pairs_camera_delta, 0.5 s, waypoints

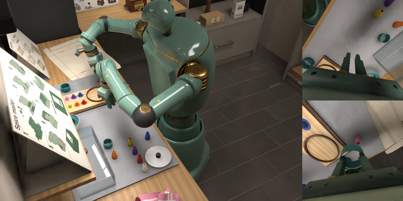R -290 -165 1653, 22 71 67, -5 -67 74, 41. L -189 19 1390, 1 74 67, -55 56 -62, 15. Base. Camera 1084, 0 -74 -67

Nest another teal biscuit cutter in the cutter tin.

R: position x=-25 y=+51 z=-58 rotation rx=+0.0 ry=+16.3 rz=+15.3 grip=+2 | L: position x=+0 y=+0 z=+0 | base forward=+0 left=+0 turn_left=+0.0
